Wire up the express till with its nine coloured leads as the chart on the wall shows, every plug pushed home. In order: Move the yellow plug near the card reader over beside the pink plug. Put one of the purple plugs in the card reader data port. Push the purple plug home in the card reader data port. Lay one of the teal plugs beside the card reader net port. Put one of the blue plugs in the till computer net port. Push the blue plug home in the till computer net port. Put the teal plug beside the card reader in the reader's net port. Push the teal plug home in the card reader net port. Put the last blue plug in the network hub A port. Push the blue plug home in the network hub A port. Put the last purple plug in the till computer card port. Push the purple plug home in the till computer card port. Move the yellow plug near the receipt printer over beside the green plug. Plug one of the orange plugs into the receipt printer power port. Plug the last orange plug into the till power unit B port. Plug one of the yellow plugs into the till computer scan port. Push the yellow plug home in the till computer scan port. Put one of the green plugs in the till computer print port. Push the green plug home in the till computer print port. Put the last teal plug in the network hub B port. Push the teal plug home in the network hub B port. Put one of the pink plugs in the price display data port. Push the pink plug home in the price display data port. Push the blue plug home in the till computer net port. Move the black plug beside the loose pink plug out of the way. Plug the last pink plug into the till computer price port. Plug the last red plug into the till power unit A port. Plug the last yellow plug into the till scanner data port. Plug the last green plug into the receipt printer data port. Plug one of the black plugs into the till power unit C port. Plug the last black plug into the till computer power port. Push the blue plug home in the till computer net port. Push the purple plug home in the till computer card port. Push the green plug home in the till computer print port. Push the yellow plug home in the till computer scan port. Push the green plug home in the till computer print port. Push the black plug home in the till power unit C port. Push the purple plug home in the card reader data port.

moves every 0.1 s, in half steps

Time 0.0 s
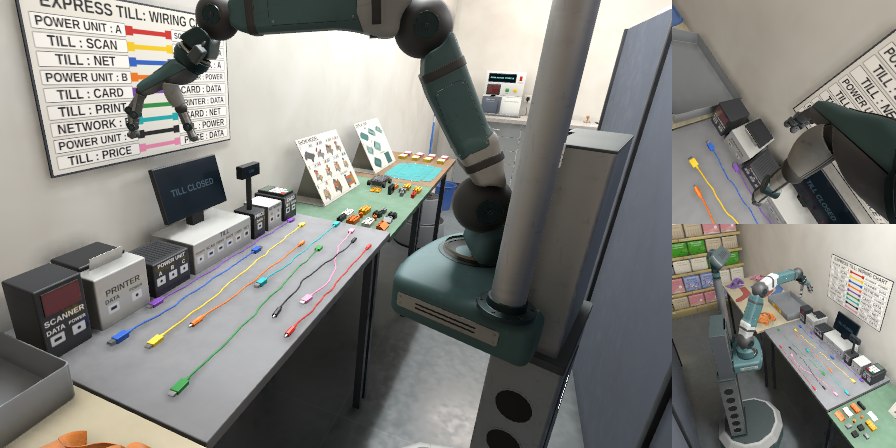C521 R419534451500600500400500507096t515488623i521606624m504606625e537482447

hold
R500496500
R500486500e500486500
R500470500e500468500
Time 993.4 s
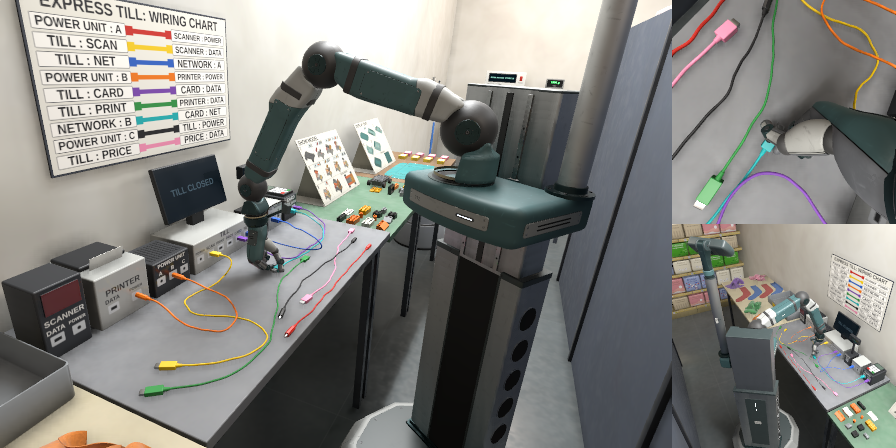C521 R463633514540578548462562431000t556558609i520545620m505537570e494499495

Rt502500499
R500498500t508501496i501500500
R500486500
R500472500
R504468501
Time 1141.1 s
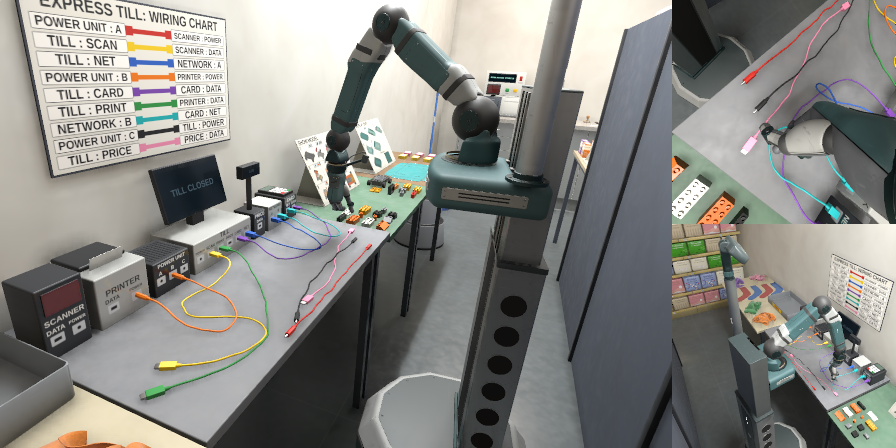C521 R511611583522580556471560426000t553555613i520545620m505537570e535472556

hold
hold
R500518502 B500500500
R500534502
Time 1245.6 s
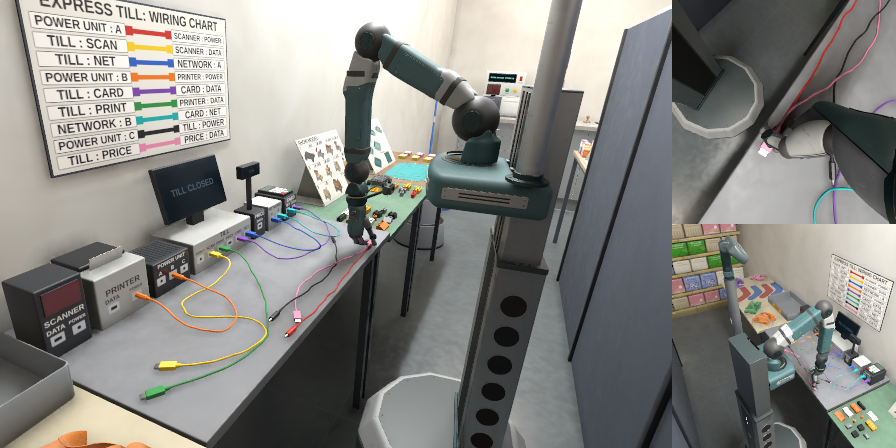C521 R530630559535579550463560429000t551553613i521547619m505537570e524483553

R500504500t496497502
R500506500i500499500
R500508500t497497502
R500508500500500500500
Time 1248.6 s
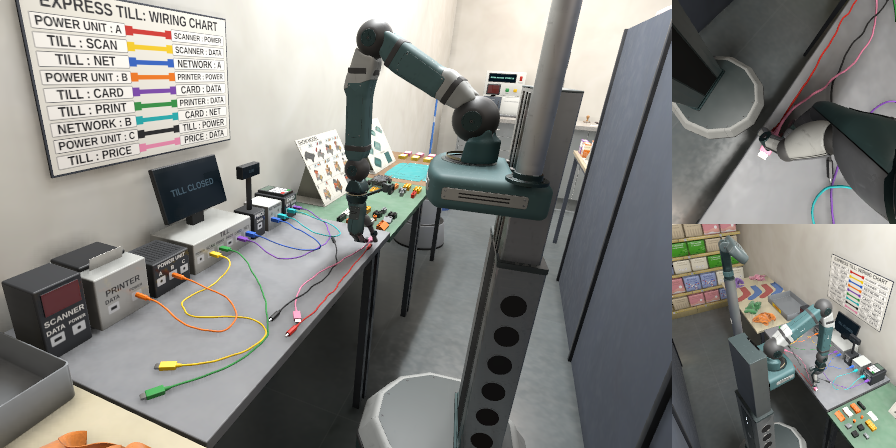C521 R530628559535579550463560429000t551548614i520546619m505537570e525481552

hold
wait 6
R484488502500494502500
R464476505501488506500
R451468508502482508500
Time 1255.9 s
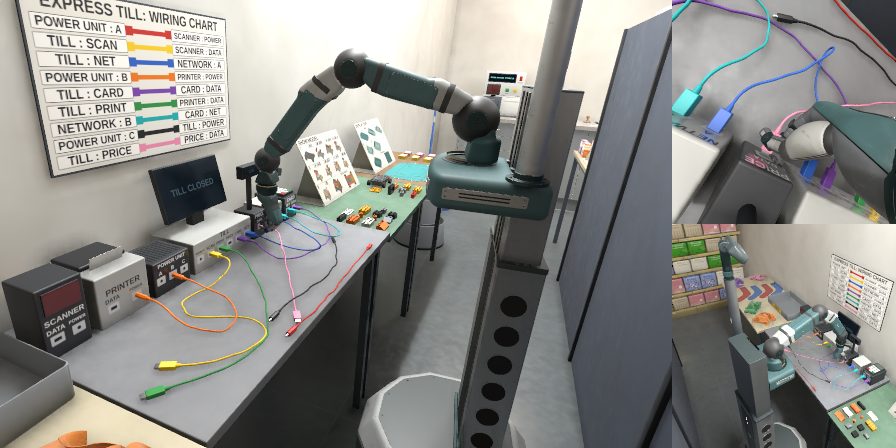C521 R446625562448578534564563456000t549550614i520549620m505537570e511501539

R493500504
hold
R493500504
hold
hold
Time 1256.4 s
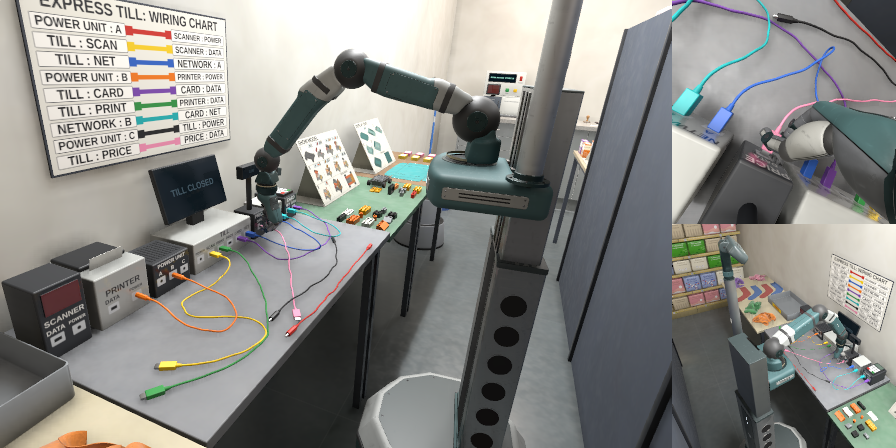C521 R446625562448578534564562456000t549551614i520549621m505537570e511501539

R493500504
hold
R491498504
hold
R491498504
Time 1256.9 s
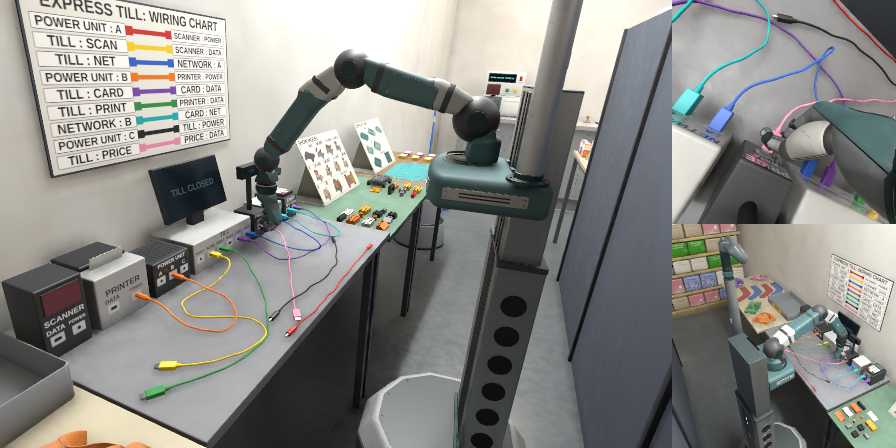C521 R446624562448578534564562456000t549551613i520550621m505537570e511501539

R489500505
R489500505
hold
R491498504
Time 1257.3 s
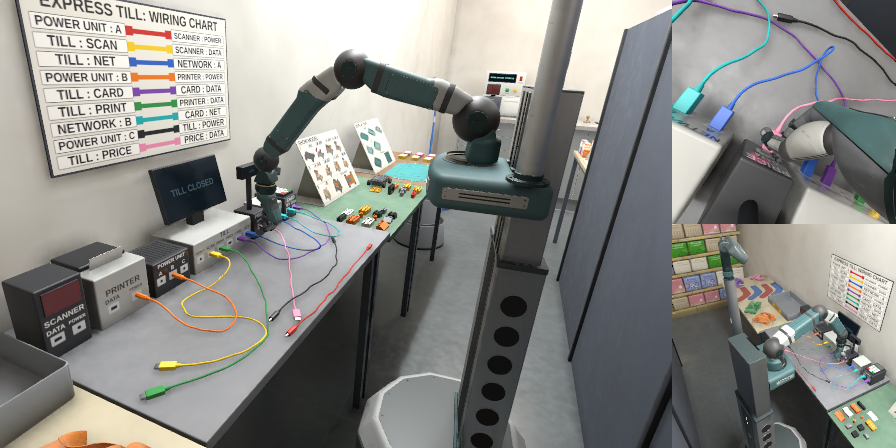C521 R445624562448578534564562456000t549551613i520550621m505537570e511501539

hold
hold
hold
R491500506
hold
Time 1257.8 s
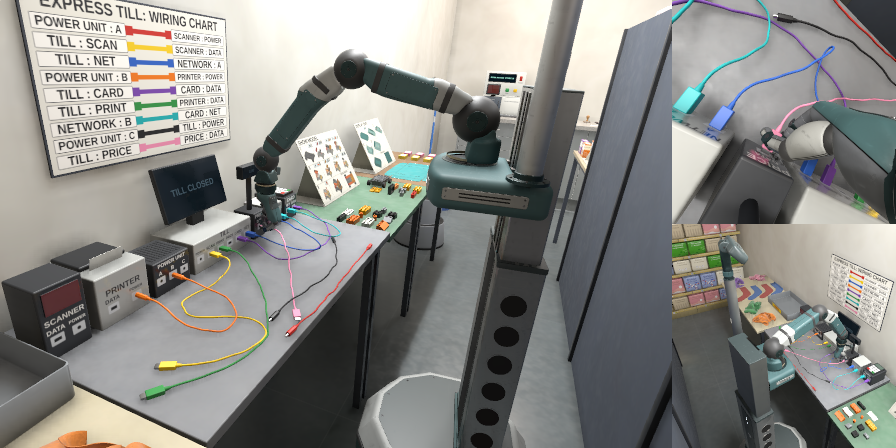C521 R445624562448578534564562456000t549551613i520550621m505537570e511501539

R489502505
hold
R491500504
R493498506
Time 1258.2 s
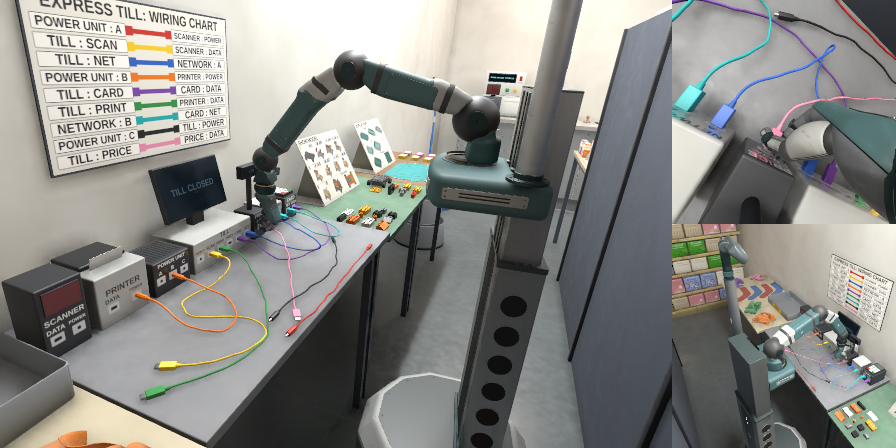C521 R444624562448578534564562456000t549551614i520550621m505537570e510502539

R491498506
R491500504
R491500504
hold
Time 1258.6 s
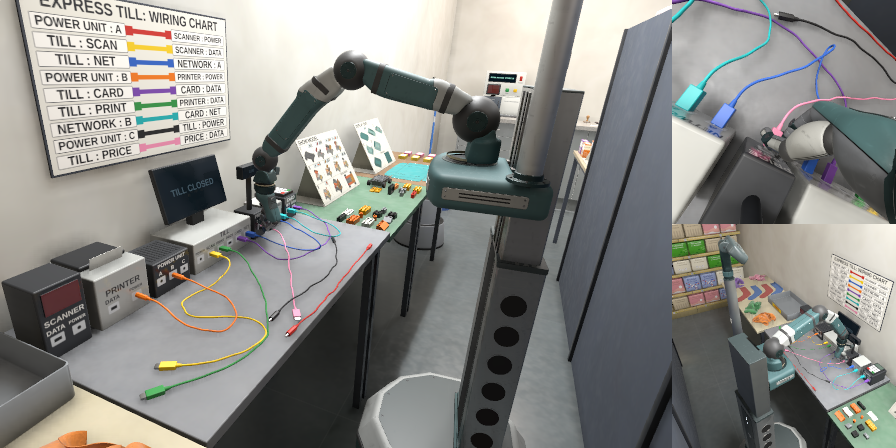C521 R444624562448578534564562456000t549551613i520551621m505537570e510502539

hold
R495500503i500497499
R499500502t494499502
hold
hold
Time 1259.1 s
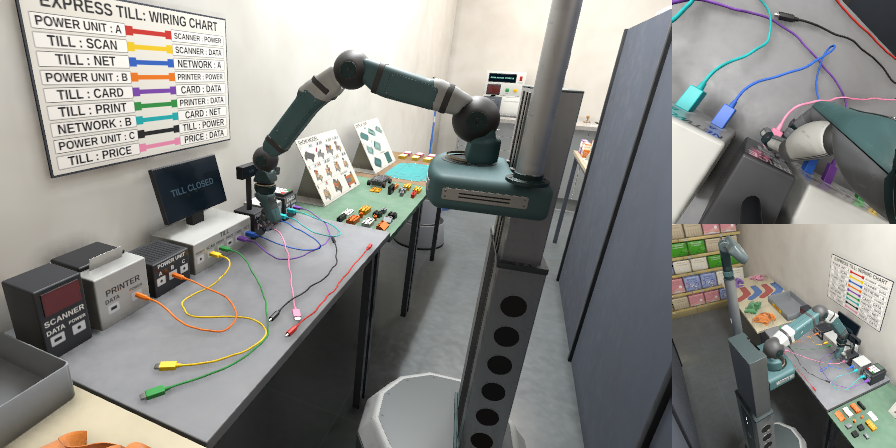C521 R444624562448578534564563456000t548551614i520551621m505537570e511501539

Rt501500500
hold
Rt501500500
Rt501500500
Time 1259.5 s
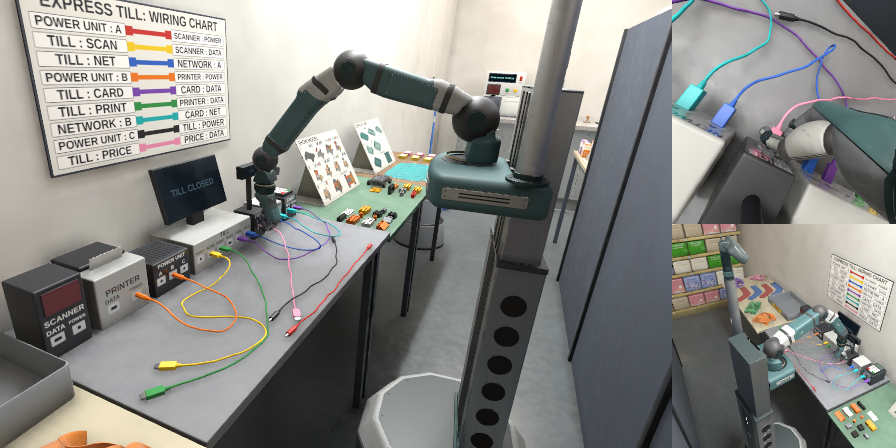C521 R444624562447578534564563456000t551551613i520550621m505537570e511501539

Rt502499500
Ri500498499
hold
Rt502500499i500498499
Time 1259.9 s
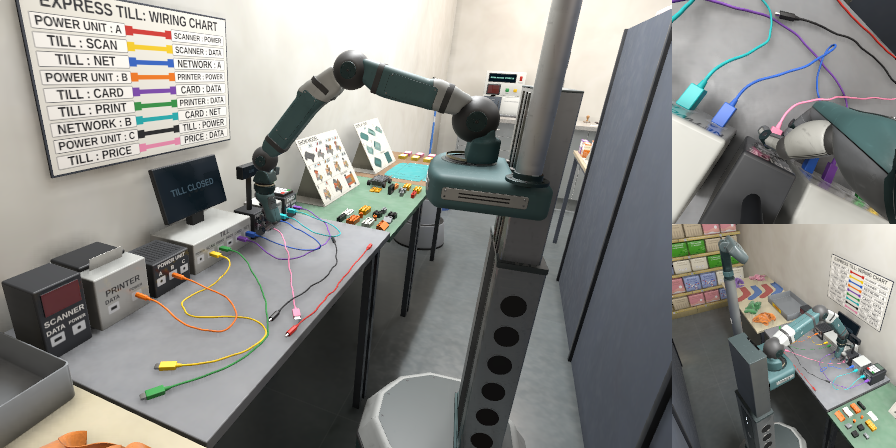C521 R444624562447578534564563456000t553550613i520550621m505537570e510501539

Rt502500499
Rt502500499i500498499
Rt502500499
Rt502500499
R500498500t509501496i500498499
R503498497
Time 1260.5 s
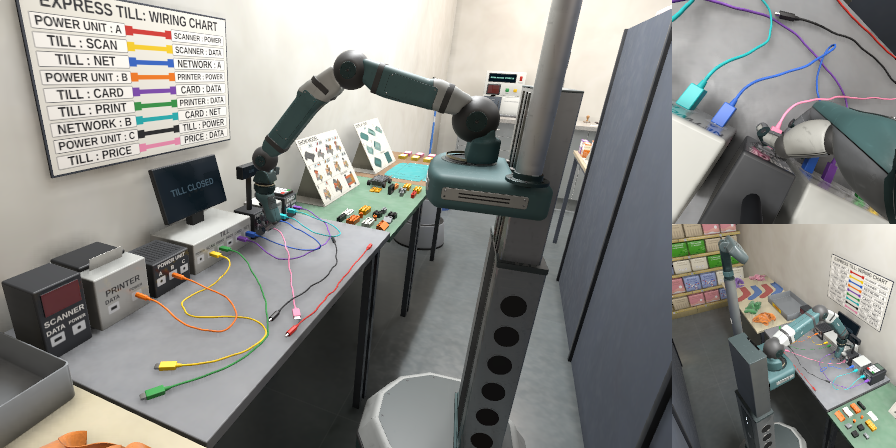C521 R444624562447578534564563456000t557550611i520549621m505537570e511501539

R509500494
R516500490i500498499
R520500489
R524500488500500498500
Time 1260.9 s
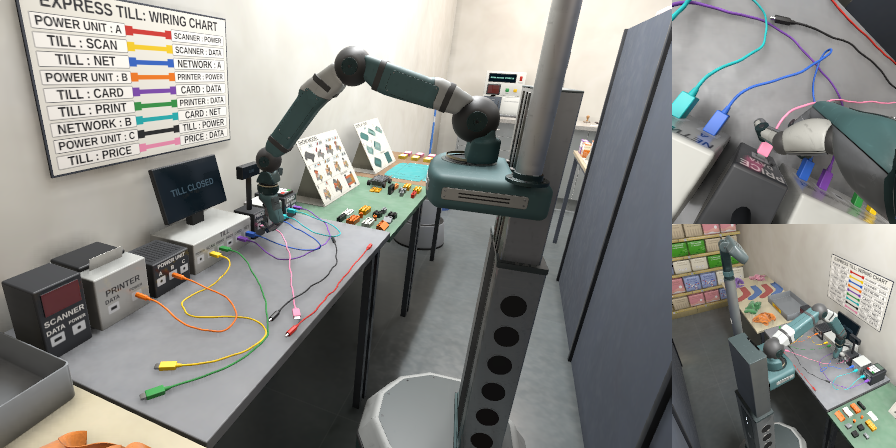C521 R448624560447578534564563456000t564551608i520547619m505537570e511499539

R524500488499500496500
R523500492499500494500
R522502497
hold
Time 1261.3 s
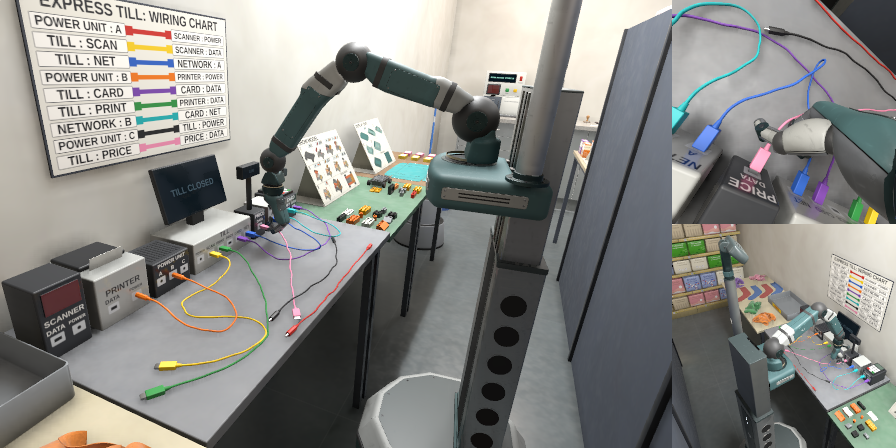C521 R452624559450580533566561456000t564551608i520547619m505537570e512497538

R504500501500500498500
hold
hold
Rt493501504i500498500
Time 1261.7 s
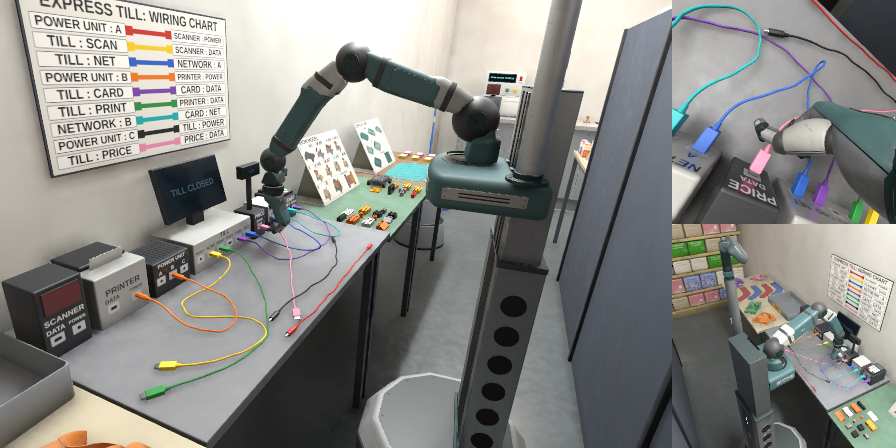C521 R452624559450580533567560456000t564551608i520547619m505537570e512497538

Rt490502505
Ri500499500
hold
hold
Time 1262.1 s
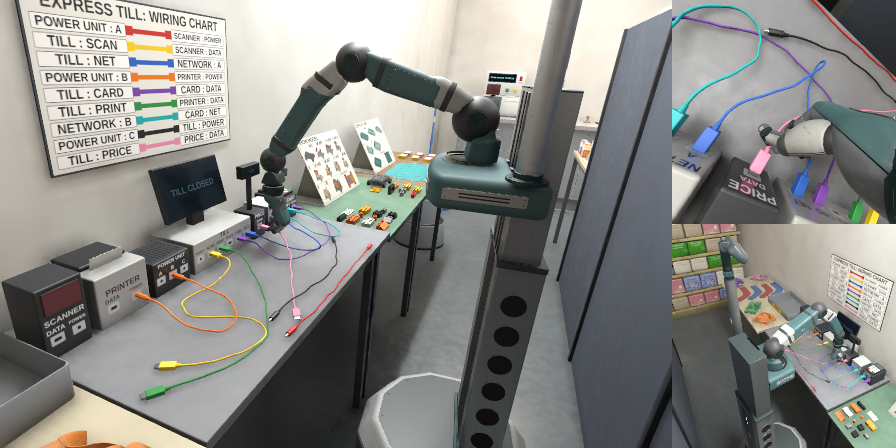C521 R452624559450580533567560456000t554553613i521545619m505537570e512497538

hold
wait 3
R499504502
R497506505
R496504507
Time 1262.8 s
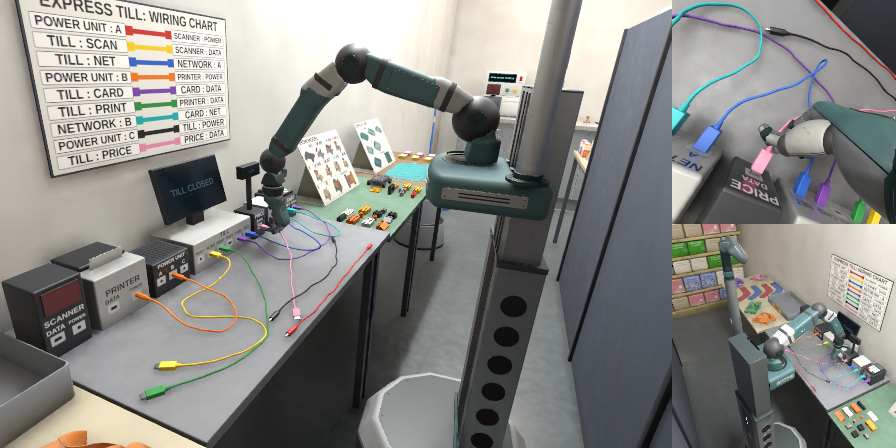C521 R452625559450580533567560456000t554553613i521545619m505537570e512498538

R495500505
R495498503
R495498503i500499500
R493498504i500498500
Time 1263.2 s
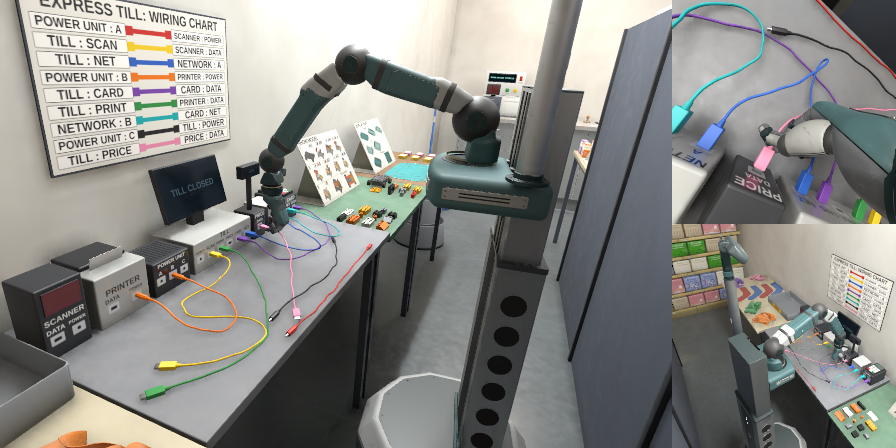C521 R451625560450580533567560456000t554553613i521547620m505537570e511498539

R491496504i500496499
R489496505i499493498
R487498505i499490495
R484498508i499486492
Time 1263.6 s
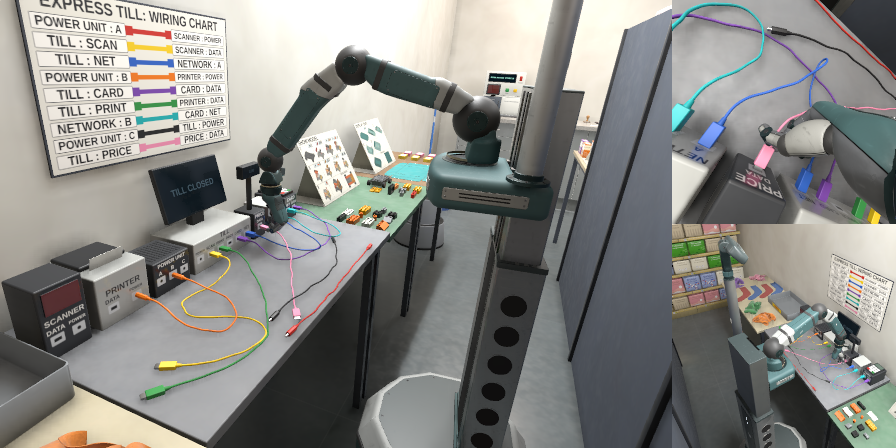C521 R451625560451581533567559455000t554553613i522549622m505537570e511499539

R482498511i499483489
R480498511i499482487
R482498511i501483488
Ri500485489
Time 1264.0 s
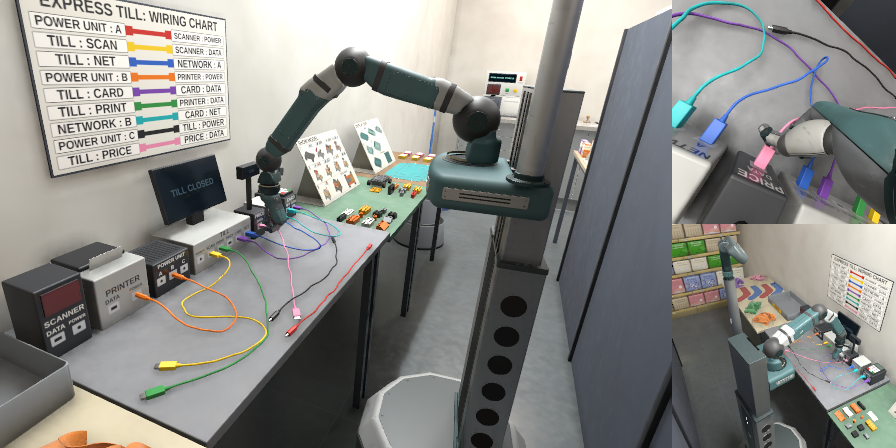C521 R449624560451580533567559456000t554553613i519544618m505537570e511500539

Ri499485490
Ri499497499
Ri501510508
Ri502513509
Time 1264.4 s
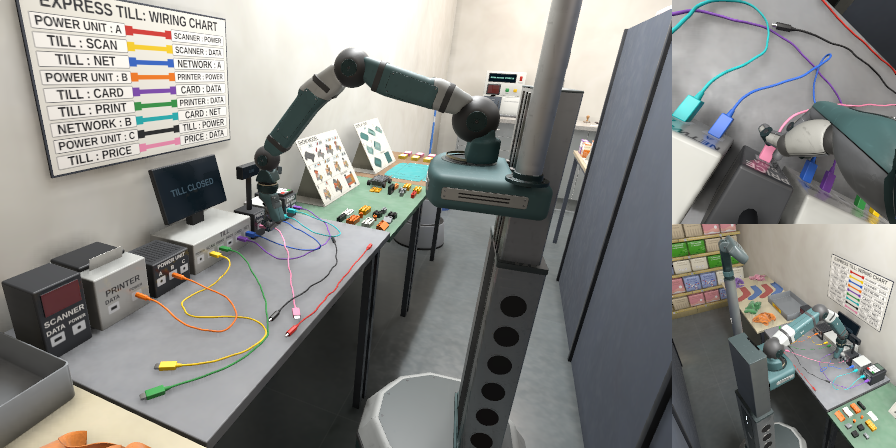C521 R448624562450580533567560456000t554553613i519534612m505537570e511500539

Ri501511507
R501500496i500513506
R503498489i498516507
R507498486i498520508
